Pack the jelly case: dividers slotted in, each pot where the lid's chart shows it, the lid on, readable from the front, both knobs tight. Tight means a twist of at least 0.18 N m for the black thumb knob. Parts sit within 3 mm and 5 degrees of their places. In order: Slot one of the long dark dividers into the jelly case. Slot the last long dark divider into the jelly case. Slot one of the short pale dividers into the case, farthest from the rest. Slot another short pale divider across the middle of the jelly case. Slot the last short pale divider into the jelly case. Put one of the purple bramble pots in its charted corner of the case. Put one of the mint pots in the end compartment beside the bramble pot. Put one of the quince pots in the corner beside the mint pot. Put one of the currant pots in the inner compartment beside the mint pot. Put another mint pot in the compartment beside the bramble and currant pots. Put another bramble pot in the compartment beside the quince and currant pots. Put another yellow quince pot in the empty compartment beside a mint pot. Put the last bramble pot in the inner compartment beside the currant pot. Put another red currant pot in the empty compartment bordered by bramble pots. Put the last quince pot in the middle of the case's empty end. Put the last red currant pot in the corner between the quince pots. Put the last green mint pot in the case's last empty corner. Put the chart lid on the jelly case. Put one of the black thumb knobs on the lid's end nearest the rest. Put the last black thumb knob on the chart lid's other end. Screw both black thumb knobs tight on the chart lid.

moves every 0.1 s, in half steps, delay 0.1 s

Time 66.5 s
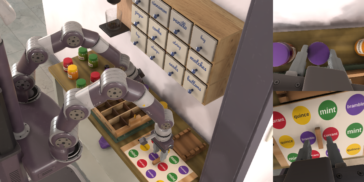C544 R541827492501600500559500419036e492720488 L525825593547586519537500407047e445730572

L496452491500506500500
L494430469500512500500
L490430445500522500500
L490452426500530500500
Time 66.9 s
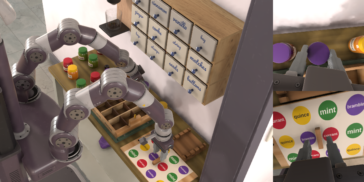C544 R541827492501600500559500419036e492720488 L524816590548586517533500406047e441725570

L488476416500536500500
L487490413500538500500
L487498413500536500500
L487500415498536499500
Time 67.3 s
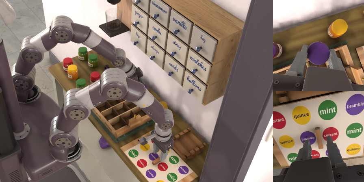C544 R541827492501600500559500419036e492720488 L522810573550586505508501400047e436720565

L489500428498530499500
L491498450500522500500
L494498471500512500500
hold
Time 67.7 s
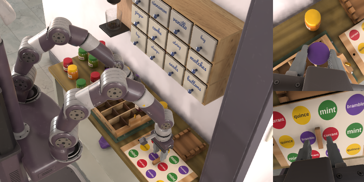C544 R541827492501600500559500419036e492720488 L520810558550586494487500401047e435719561

hold
hold
L496506501500502500500
L494518500
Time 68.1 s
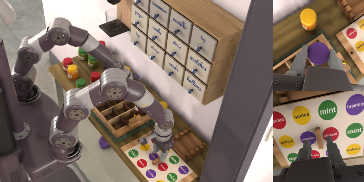C544 R541827492501600500559500419036e492720488 L520810556550586492485500401047e435719561

L496526501
L498528501
L498536501
L496540501
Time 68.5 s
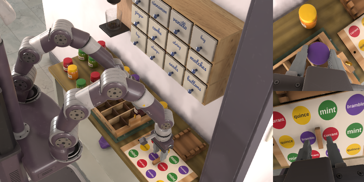C544 R541827492501600500559500419036e492720488 L520817556550587492484500401047e438723561

L496532501
L498518501
L498506501
hold
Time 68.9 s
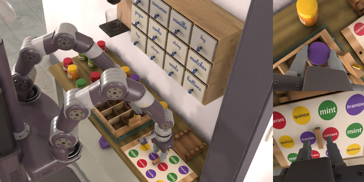C544 R541827492501600500559500419036e492720488 L520823557550586492484500401047e440726561

hold
L498500499500500500511
hold
hold
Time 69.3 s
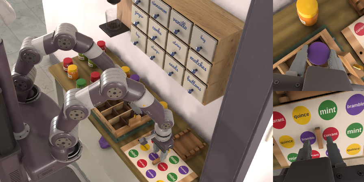C544 R541827492501600500559500419036e492720488 L520823557550586492484500401057e440726561

hold
L498488501
L498472501
L481454507501498502500
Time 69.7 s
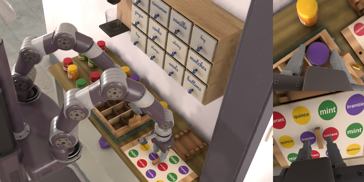C544 R541827492501600500559500419036e492720488 L520822557550586492484500401058e440725561

L456440523502496507500
L431444539501496511500
L413462552500494515500
L403478558501494517500
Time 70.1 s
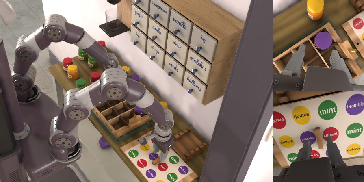C544 R541827492501600500559500419036e492720488 L507810564544590494488500401058e427715563

L400484559503494518500
L398488561503494518500
L396494560503492519500
L394500559501492519500
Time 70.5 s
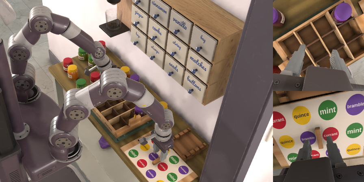C544 R541827492500600500559500419036e492720488 L488807575535594497491500400058e417710566

L396504560501494519500
L398512559503494519500e468486510
L398518559503492519500
L399524557501492517500
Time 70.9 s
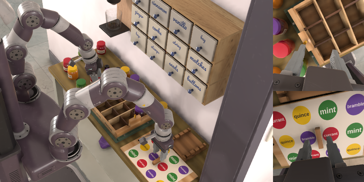C544 R541827492501600500559500419036e492720488 L466809587523597499496500400058e407706568

L401530555501494517500
L416526547502494515500
L439520533501496513500
L464512519502498509500
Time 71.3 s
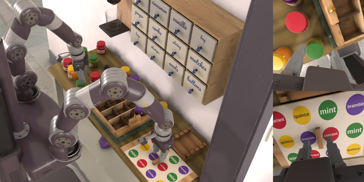C544 R541827492501600500559500419036e492720488 L448814598512599499501499400058e403706570

L483506508
hold
L498498501
hold
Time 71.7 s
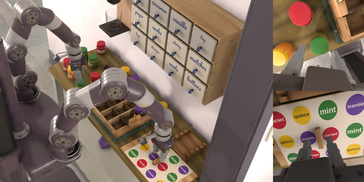C544 R541827492501600500559500419036e492720488 L445816599510600500502500400058e403706572

L498504499500500500507
L501512496
L502522494
L499536496
L499540498
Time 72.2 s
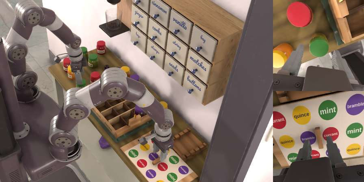C544 R541827492501600500559500419036e492720488 L445818599509600500502500400065e405707573

L498530499
L498516499
hold
hold
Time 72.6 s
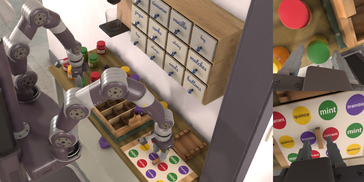C544 R541827492501600500559500419036e492720488 L445825599509600500502500400065e409710576

hold
L498498499500500500460
L498498499500500500460
L498500499500500500460
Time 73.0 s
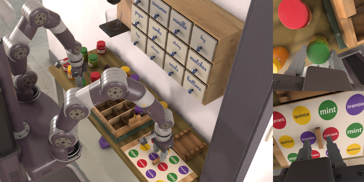C544 R541827492501600500559500419036e492720488 L445825599509600500502500400047e409710576

L498500499501500498490
L498500499500500500490
L498500499500500500490
L498496499
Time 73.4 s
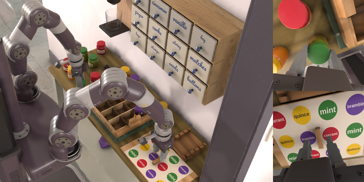C544 R541827492501600500559500419036e492720488 L445825599509600500501500400047e409710576

L498482499
L498462499
L501432498
L508408494
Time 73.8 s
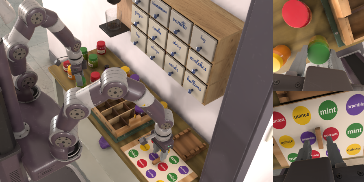C544 R541827492501600500559500419036e492720488 L445820598510600500502500400047e407708574

L521402485500502500500
L537412473498506499500
L558446456498510499500
L576482443498510499500
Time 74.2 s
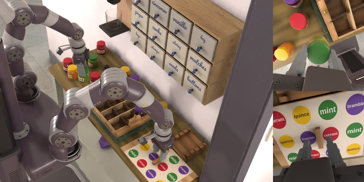C544 R541827492501600500559500419036e492720488 L451801594510600500499500400047e397703566

L585504435499512498500
L585512433499512498500
L584514432499512498500
L582516432499512498500
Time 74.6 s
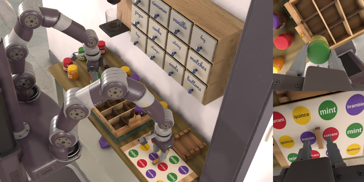C544 R541827492501600500559500419036e492720489 L470802580509600499490500400047e407705566

L580516429499512498500
L581516427499512498500
L579516427499512498500
L577516426499512498500
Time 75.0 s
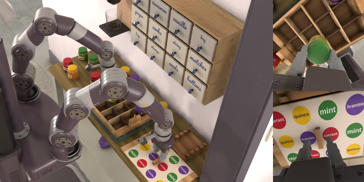C544 R541827492501600500559500419036e492720488 L487806565509600499481500402047e422710563

L574516427499512498500
L568514434499512498500
L552510448499508498500
L533506464499506498500
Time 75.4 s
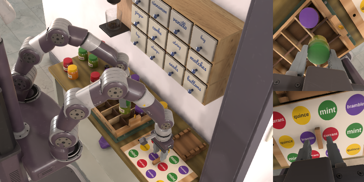C544 R541827492501600500559500419036e492720488 L503809551509600498473500404047e436718557

L516502482
hold
hold
hold
L498508499
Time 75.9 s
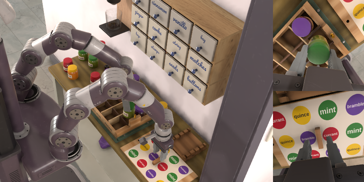C544 R541827492501600500559500419036e492720488 L506810548510599497471500404047e439721555

L498520499
L498526499
L498530499
L498536499
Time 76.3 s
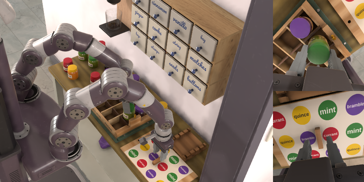C544 R541827492501600500559500419036e492720488 L506814547509600497471500404047e441722555

L496540501
L498532501
L498518501
L498506499
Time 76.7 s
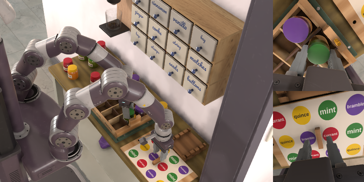C544 R541827492501600500559500419036e492720488 L506823547509600497471500404047e444726555

hold
hold
hold
L498500501500500500510
hold
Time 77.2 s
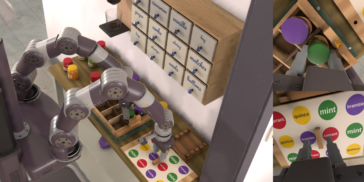C544 R541827492501600500559500419036e492720489 L506823547510600497471500404047e444726555

hold
hold
L498490499
L498476499
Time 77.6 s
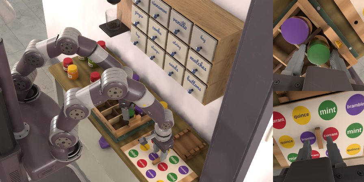C544 R541827492501600500559500419036e492720488 L506824547509600497471500404057e444726555

L502456501499498498500
L510434503498492493500
L520434503497484487500
L530456504497478482500
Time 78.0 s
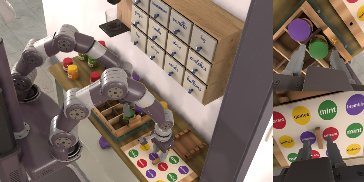C544 R541827492501600500559500419036e492720488 L508815548512599497474500403057e441722555

L537478508495474480500
L542492512496472478500
L549500518498472477500
L558504523500474477500
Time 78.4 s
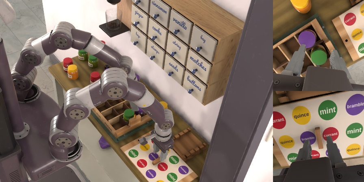C544 R541827492501600500559500419036e492720488 L516809549527596498493500400057e439721556

L567510529500474477500
L573514535503472476500
L576516540505474476500
L577518543504476478500
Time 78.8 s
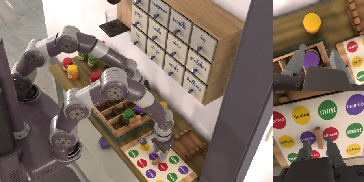C544 R541827492501600500559500419036e492720488 L530811556542591506513500401057e445726556

L568516538503478482500
L549512526504484487500
L525504515503492490500
L509500507
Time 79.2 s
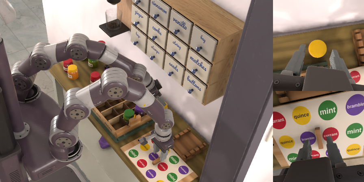C544 R541827492501600500559500419036e492719488 L545815563551585515529500404057e453736557

hold
hold
hold
L499506498500500500509
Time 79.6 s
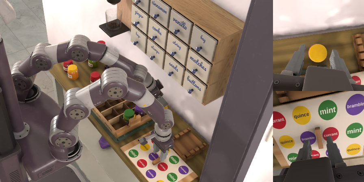C544 R541827492501600500559500419036e492719488 L546815564552584516530500405057e453737557

L499516496
L499530498
L500538500
L498534499
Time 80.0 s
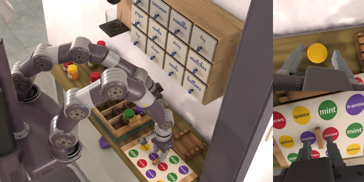C544 R541827492501600500559500419036e492719488 L547820564552584516530500405066e455739557

L498522499
hold
hold
hold
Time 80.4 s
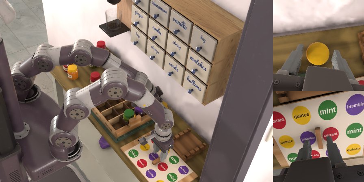C544 R541827492501600500559500419036e492719488 L547825563552584516530500405066e456742557

L498500501500500500460
L498500501500500500460
L498498499500500500460
L496498499500500500490
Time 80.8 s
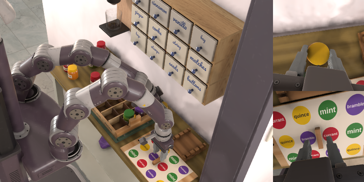C544 R541827492501600500559500419036e492719488 L547825564552584516530500405047e456742557

L496498499501500498490
L498498501500500500490
L498488501
L498472501
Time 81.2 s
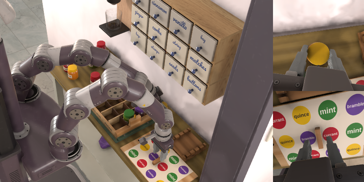C544 R541827492501600500559500419036e492719488 L547825564552584516530500405047e456742557

L491444495501502498500
L476414489501504498500
L457406477500508500500
L435418465500510500500
